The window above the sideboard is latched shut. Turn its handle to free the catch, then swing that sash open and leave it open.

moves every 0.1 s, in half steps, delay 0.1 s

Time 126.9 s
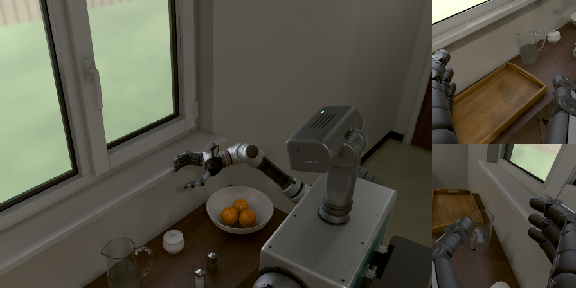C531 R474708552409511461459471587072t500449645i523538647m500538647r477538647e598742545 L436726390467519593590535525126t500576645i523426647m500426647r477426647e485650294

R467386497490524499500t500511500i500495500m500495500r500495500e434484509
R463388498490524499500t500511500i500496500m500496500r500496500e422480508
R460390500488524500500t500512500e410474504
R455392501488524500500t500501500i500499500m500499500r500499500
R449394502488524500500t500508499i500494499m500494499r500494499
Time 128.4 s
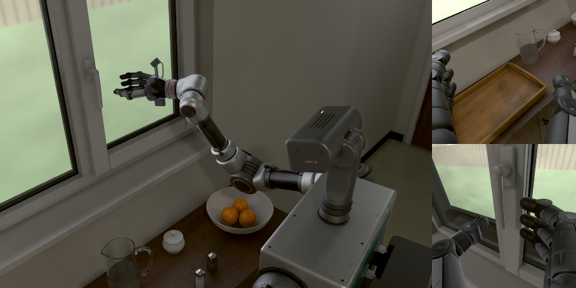C531 R429633558402506519519498598041t500470645i523529647m500529647r477529647e531703539 L436726390467519593590535525126t500576645i523426647m500426647r477426647e485650294

R471502507
R486502504498504501500
R497502502
R500502500500500500500
R500502500
hold
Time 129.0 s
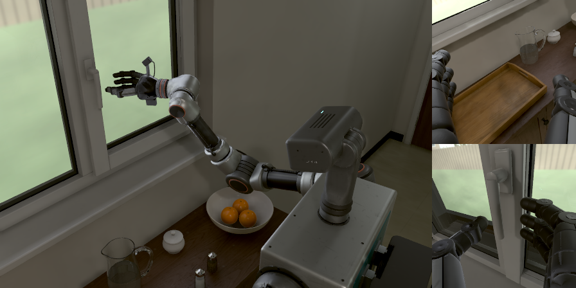C531 R424633559403505522522500597042t500470645i523529647m500529647r477529647e527700535 L436726390467519593590535525126t500576645i523426647m500426647r477426647e485650294

hold
hold
R486522497t500505500i500495500m500495500r500495500
R470544494t500508498i500495499m500495499r500495499
R461546495t500502500i500498500m500498500r500498500e496516486
R456538498t500504500i500495500m500495500r500495500e495506489
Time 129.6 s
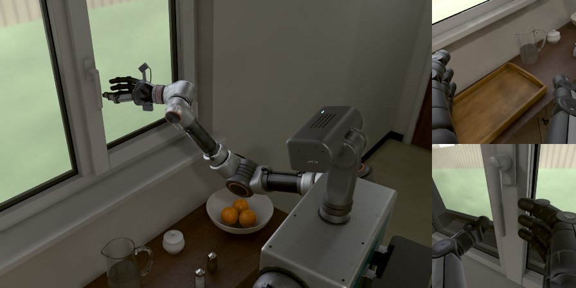C531 R419639558403505522522500598034t500474644i523525646m500525646r477525646e527702534 L436726390467519593590535525126t500576645i523426647m500426647r477426647e485650294

R459524503t500503501
R464514504i500495500m500495500r500495500
R473508503t500504500i500495500m500495500r500495500
R481504503t500505500i500495500m500495500r500495500
R488502503t500505500i500495500m500495500r500495500
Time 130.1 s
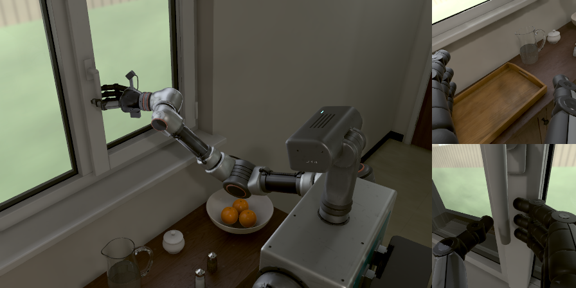C531 R410644559403505522522500597024t500478645i523520647m500520647r477520647e524701531 L436726390467519593590535525126t500576645i523426647m500426647r477426647e485650294

R492500503t500505500i500495500m500495500r500495500
Rt500505500i500495500m500495500r500495500
Rt500505500i500495500m500495500r500495500
Rt500505500i500495500m500495500r500495500
Rt500505500i500495500m500495500r500495500
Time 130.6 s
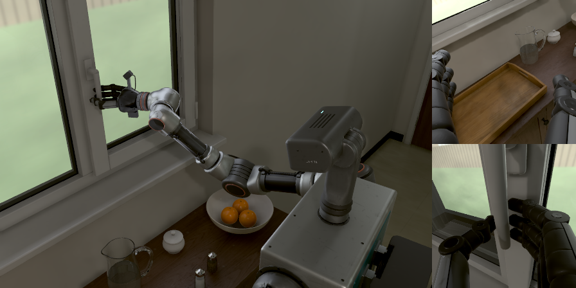C531 R408644559403505522522500597010t500484645i523513647m500513647r477513647e524700530 L436726390467519593590535525126t500576645i523426647m500426647r477426647e485650294

Rt500505500i500495500m500495500r500495500
Rt500505500i500495500m500495500r500495500
Rt500501500i500497500m500497500r500497500
R502500503t500513494i500494497m500494497r500493497
R507500507502500496500t500524486i500489494m500488494r500487494
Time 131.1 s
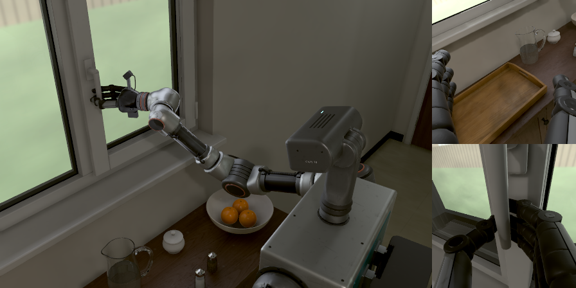C531 R408644559403505522522500597000t500489645i523506647m500507647r477507647e524700530 L436726390467519593590535525126t500576645i523426647m500426647r477426647e485650294

R514500515507500493500t500530480i500485492m500485492r500484491
R523498528514502488500i500489494
R535494539521502481500t500529481i500489495m500485493r500486493
R546488549527502475500i500490495m500486493r500487493
R554482558532502472500i500490495
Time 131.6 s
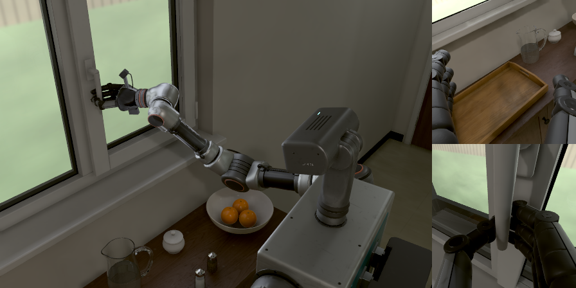C531 R408644560404514523521484597000t500491644i523500643m500503645r477501645e525697534 L435727388467518593590535525126t500576645i523426647m500426647r477426647e485650294

R558476560534500471500
R557468558535500470500e521440544
R554462553536502472500e518436538
R551456548536502472500e514434529
R548450545535500470500e514428522
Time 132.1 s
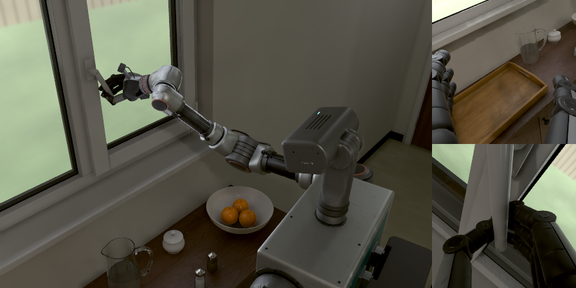C531 R414641568410532531512449585000t500489644i523497642m500502645r477499644e528684543 L435727389468519593590535525126t500576645i523426647m500426647r477426647e485650294

R547444543535500470500
R546440537536500471500
R541438530536500471500
R536434526535500473500r500492495
R533432521535500473500
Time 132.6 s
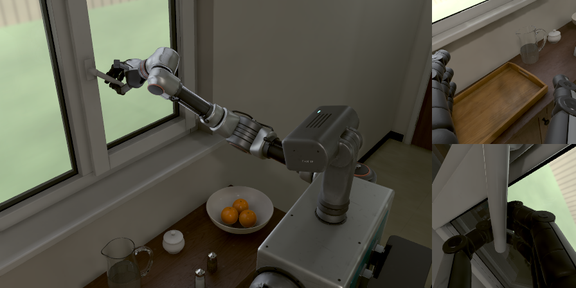C531 R419634574422544544492423564000t500489644i523495641m500502645r477498643e529667544 L435727390468519593590535525126t500576645i523426647m500426647r477426647e485650294

R531430515536500471500
R525428510536500471500
R522430505533500474500
R522424497528500477500
R523434492521498484500
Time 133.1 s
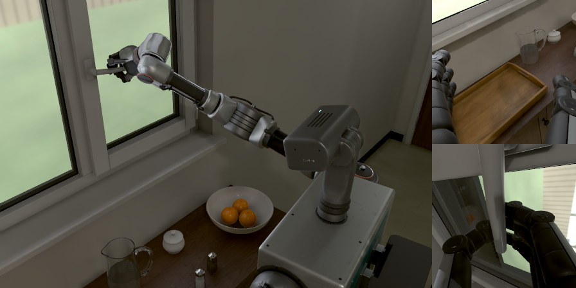C531 R422625578435548559469413537000t500489644i523494641m500502645r477498642e526652538 L435727390468519593590535524126t500576645i523426647m500426647r477426647e485649294

R533452481511494495500
R550464470503490501500
R569468460501484502500e537516552
R586470453501478502500e549524564
R601470450498474501500e553528563
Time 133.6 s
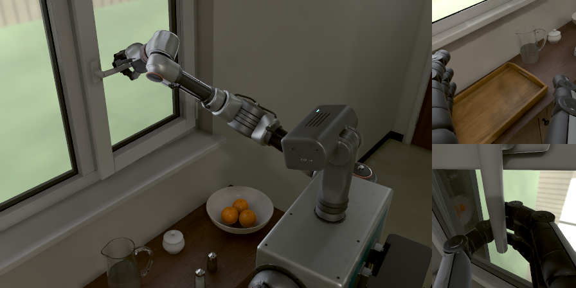C531 R429622573432547556461412527000t500489644i523495641m500502645r477498642e530652543 L435727391468519593590535524126t500576645i523426647m500426647r477426647e485650294

R609474455498472501500e557526561
R612474460500472500500
R614474466499470498500
R616474472497470499500
R616474479497472499500
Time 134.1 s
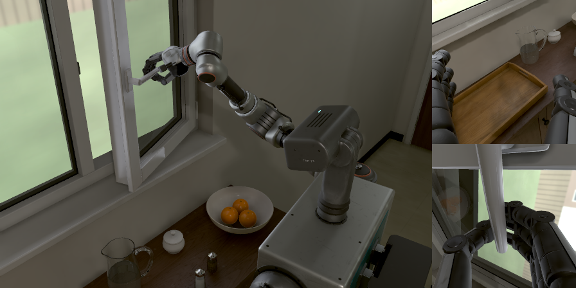C531 R454622562419547535456412516000t500489644i523495641m500502645r477498642e546664559 L435727390468519593590535525126t500576645i523426647m500426647r477426647e485650294

R618474487499472498500
R618474494500470500500
R620476501500470500500
R618476509497470499500e588498536
R617476514497470499500e607494535 Le500498500
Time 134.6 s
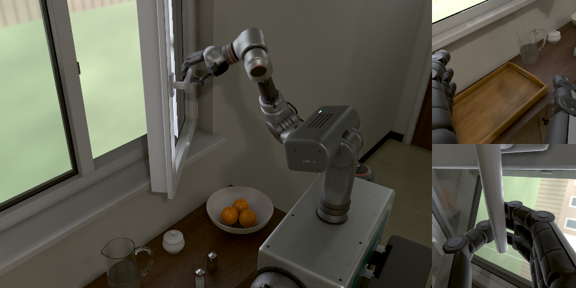C531 R481622558412547512453412503000t500489644i523494641m500502645r477498642e563671569 L436727390468519593590535525126t500576645i523426647m500426647r477426647e485650294

R617476522499472498500e600490528
R616476527499470498500e581494519
R613476534500470500500
R608476542500470500500
R603478545499472498500e581492507
